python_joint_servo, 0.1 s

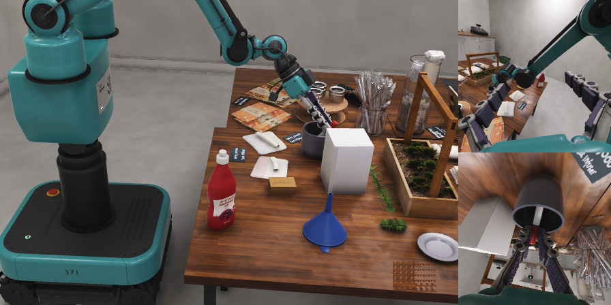R joints -5 59 147 -22 54 35, 769 -190 100, 62 -25 -75, 38 93 0, 15. L joints 20 18 160 86 91 115, 423 51 395, 34 -94 -7, -84 -33 42, 116. Torso joints 87. Camera 516 -1475 745, -1 86 -50, 100 3 3
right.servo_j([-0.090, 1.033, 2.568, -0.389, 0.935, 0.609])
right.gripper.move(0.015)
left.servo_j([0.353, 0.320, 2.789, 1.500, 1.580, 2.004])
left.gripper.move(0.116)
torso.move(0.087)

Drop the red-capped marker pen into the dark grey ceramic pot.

right.servo_j([-0.089, 1.033, 2.566, -0.387, 0.937, 0.606])
right.gripper.move(0.030)
